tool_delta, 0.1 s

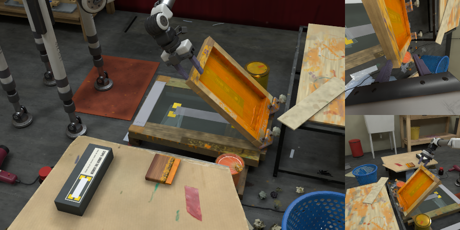R 26 945 1229, 53 83 -16, 79 -55 -27, 57. Base. Camera 1359, -3 68 73, 100 5 0

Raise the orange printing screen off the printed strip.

R501564506496500498498 B500500500
